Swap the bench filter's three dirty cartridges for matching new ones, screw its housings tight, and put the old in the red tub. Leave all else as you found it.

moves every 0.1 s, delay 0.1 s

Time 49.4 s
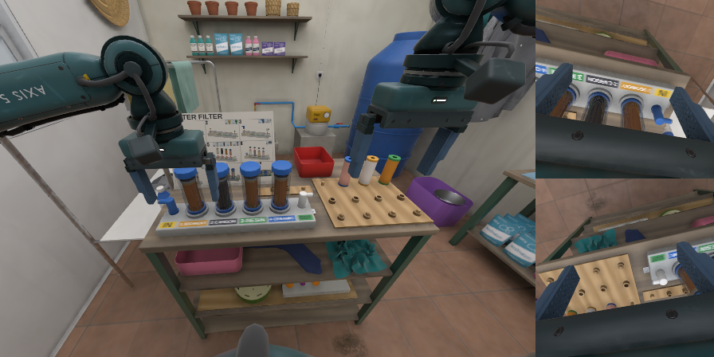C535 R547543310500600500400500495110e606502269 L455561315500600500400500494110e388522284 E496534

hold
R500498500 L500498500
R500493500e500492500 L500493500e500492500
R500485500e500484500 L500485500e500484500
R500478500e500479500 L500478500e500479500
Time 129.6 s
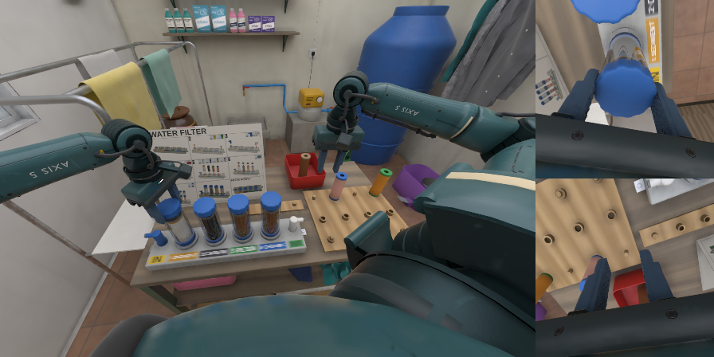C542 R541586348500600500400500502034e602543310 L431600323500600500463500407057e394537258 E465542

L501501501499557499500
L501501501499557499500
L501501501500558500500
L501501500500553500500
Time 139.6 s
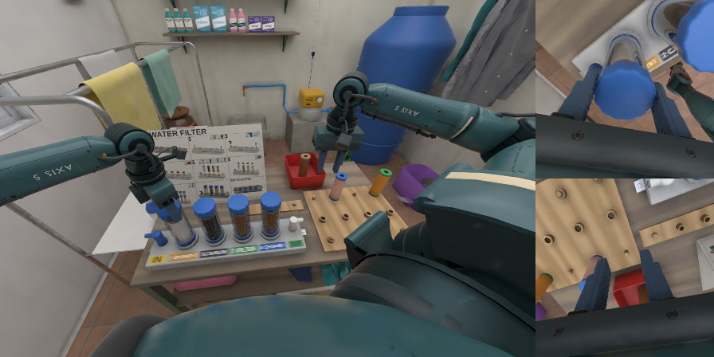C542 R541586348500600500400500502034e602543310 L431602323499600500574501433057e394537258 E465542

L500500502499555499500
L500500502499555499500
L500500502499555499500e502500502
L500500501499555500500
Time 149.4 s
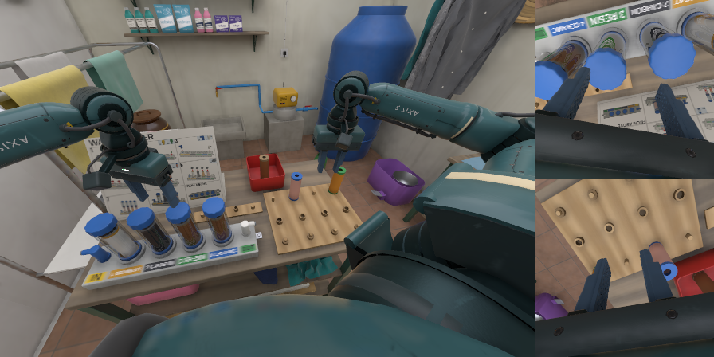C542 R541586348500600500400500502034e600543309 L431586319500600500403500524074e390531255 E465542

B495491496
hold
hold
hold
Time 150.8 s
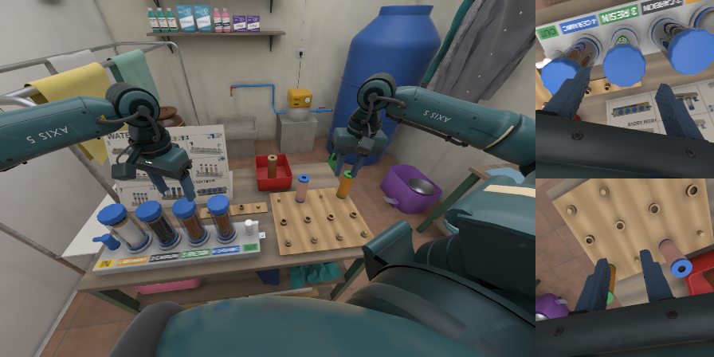C542 R557586341500600500401500515034e612543294 L444586327500600500407500537074e396531269 E473542

hold
hold
hold
hold
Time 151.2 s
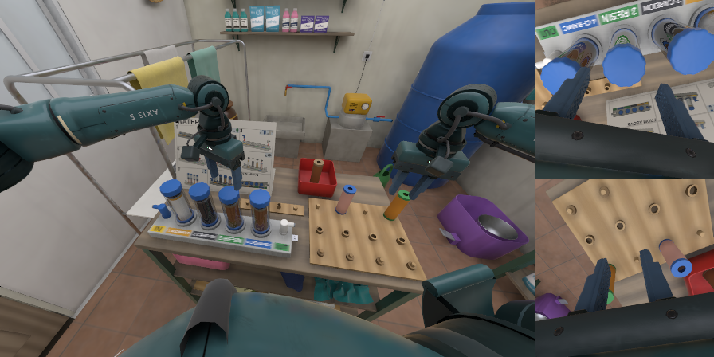C542 R582586323500600500408500538034e625543265 L469586336500600500418500558074e409531291 E487542

hold
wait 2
L500510500
L500521500
L500530500
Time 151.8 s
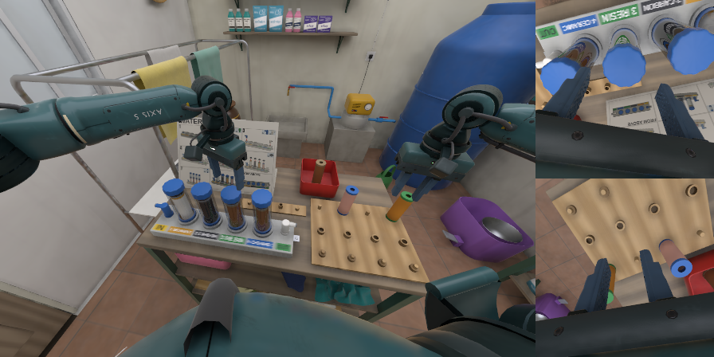C542 R582586323500600500408500539034e625543264 L470586337500600500419500558074e409532292 E487542

L500532500
L500528499
L501519499
L500510500
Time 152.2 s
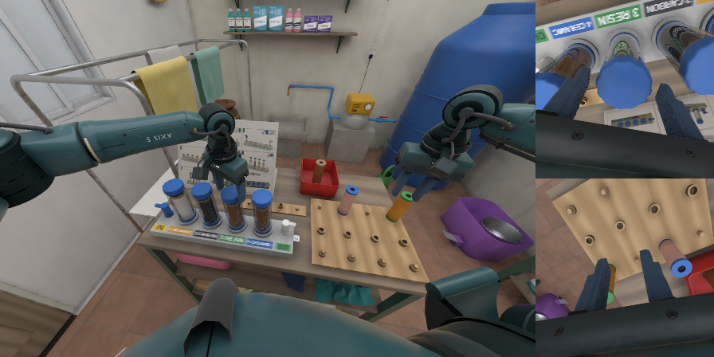C542 R582586323500600500408500539034e625543264 L470599336500600500419500558074e409538292 E487542

L500503500
hold
L500500500500500500460
L500500500500500500460
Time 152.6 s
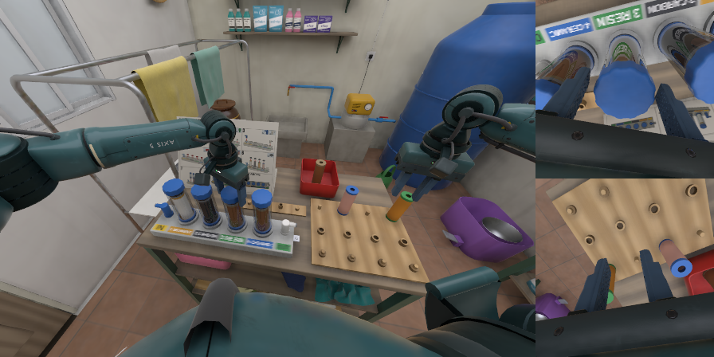C542 R582586323500600500408500539034e625543264 L470602336500600500419500558074e409540292 E487542

L500500500500500500460
L500500500500500500460
L500500500500500500460
L500500500500500500490
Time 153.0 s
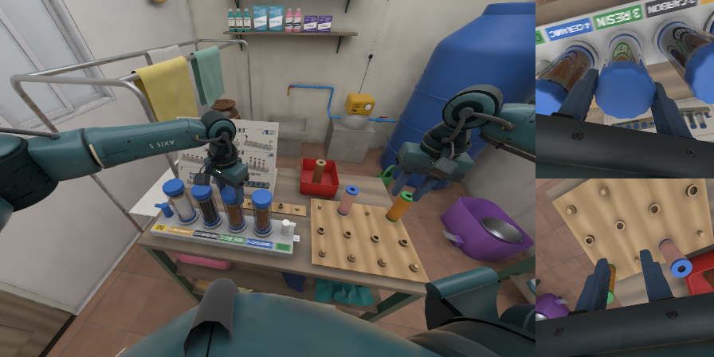C542 R582586323500600500408500539034e625543264 L470602336500600500419500558057e409540292 E487542

L500500500500500500490
L500500500500500500490
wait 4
L500500500500478500500
L500500500500456500500
L500500500500445500500
L500500500500444500500
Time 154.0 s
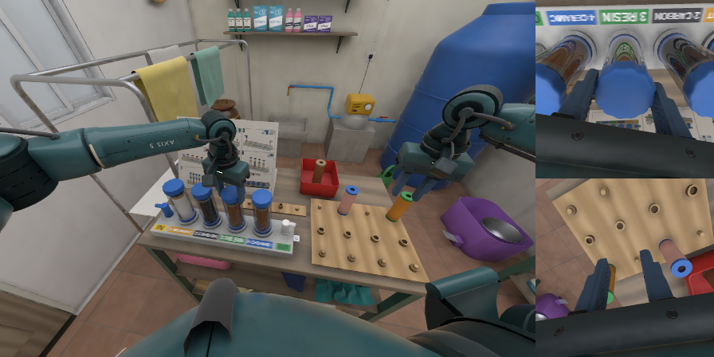C542 R582586323500600500408500539034e625543264 L470602336500600500405500532057e409540292 E487542

L500500500500445500500
L500500500500445500500e501494500
L500500500500446500500
L500500500500445500500
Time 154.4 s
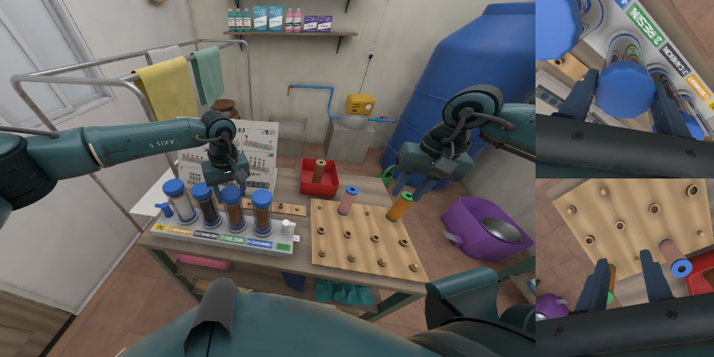C542 R582586323500600500408500539034e625543264 L470602336500600500411500454057e409538292 E487542

L500500500500446500500
L500500500500445500500
L500500500500445500500
L500500500500446500500
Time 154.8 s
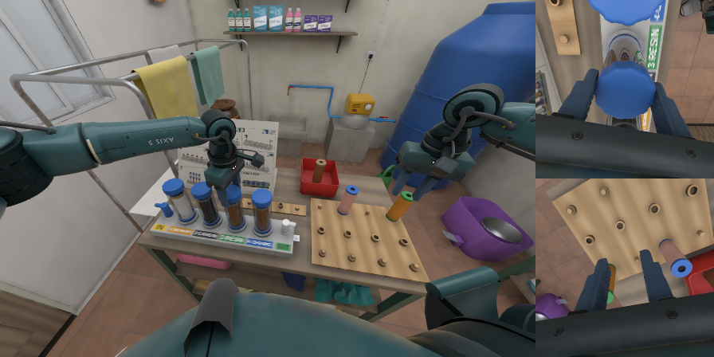C542 R582585323500600500408500539034e625543264 L470601336500600500462500408057e409537292 E487542

L500499500500446500500
L500499500500445500500
L500499500500446500500
L500499500500445500500
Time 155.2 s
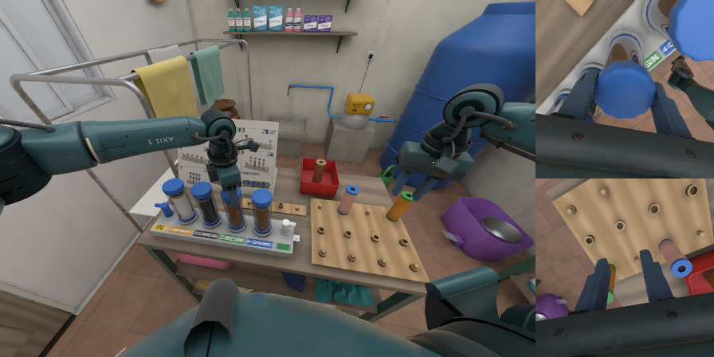C542 R582585323500600500408500539034e625543264 L470601336500600500548500412057e409536292 E487542

L500499500500445500500
L500499500500446500500
L500499500500446500500e503493501
L500499500500446500500
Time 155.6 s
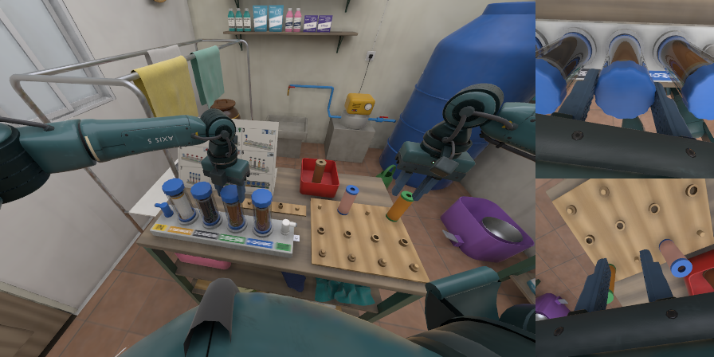C542 R582585323500600500408500539034e625543264 L470601336500600500596500473057e410535292 E487542

L500499500500445500500
L500499500500445500500
L500499500500445500500
L500499500500446500500
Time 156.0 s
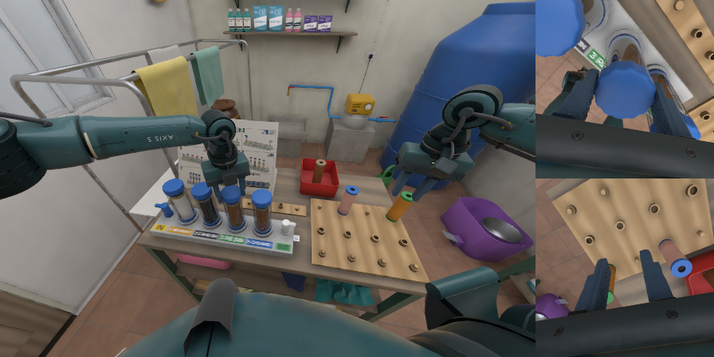C542 R582586323500600499408500539034e625543264 L470601336500600500587500550057e410533292 E487542

L500499500500446500500
L501499500500445500500
L501499500500446500500
L501499500500450500500
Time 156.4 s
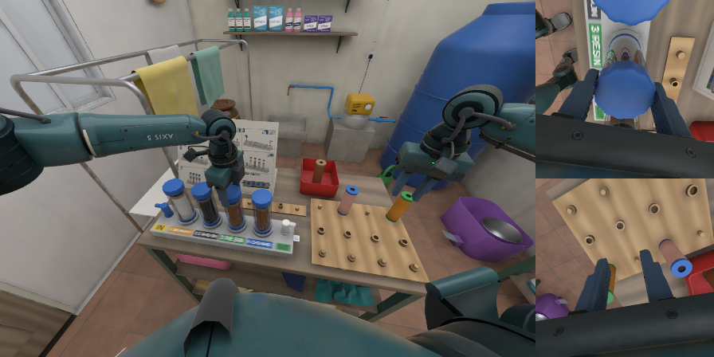C542 R582586323500600500408500539034e625543264 L470601336500600500525500597057e410532292 E487542

L500499500500468500500e502494500
L500500500500491500514
L500500500500520500500
L500500500500542500500
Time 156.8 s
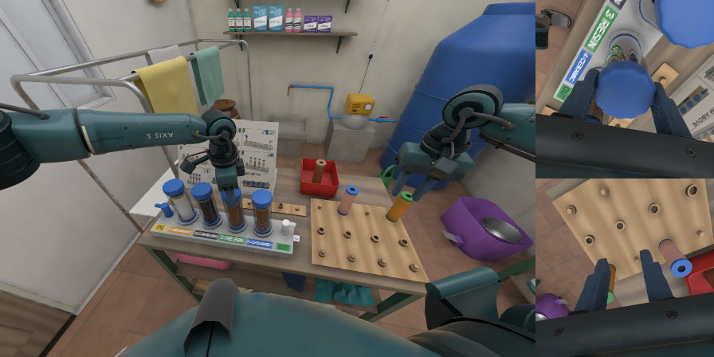C542 R582586323500600500408500539034e625543264 L470601336500600500479500598060e411530292 E487542

L500500500500552500500
L500500500500554500500
L500500500500554500500
L499500500500554500500
